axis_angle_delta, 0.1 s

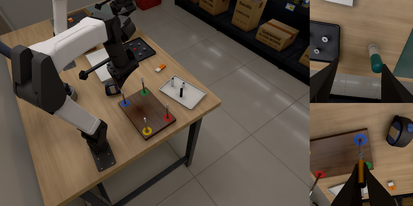R 219 -179 939, 13 4 -99, -14 99 2, 11. L 397 294 917, 4 0 -100, -4 100 0, 75. Camera 135 -702 1474, 24 56 -79, 88 -47 -6

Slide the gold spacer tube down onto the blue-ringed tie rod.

right position: -0.1 -0.1 -0.4; rotation: -0.57 0.81 0.17 0.3; gripper: 0.1
